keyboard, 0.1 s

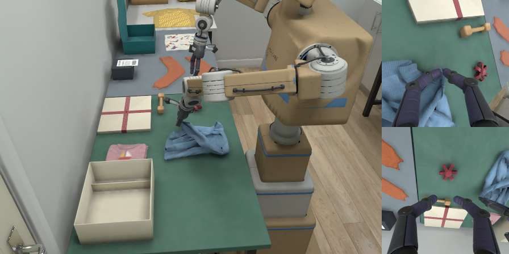R 1 714 1345, -20 98 -5, 19 -1 -98, 32, tips 0 -25 146, 0 24 146. L -61 832 1161, -24 82 52, 24 -46 85, 1, tips 0 1 146, 0 -16 146. Base. Camera 1694, -1 60 80, 100 1 0

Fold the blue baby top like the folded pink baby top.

L> a7 f1 s6 k1 q3 x1
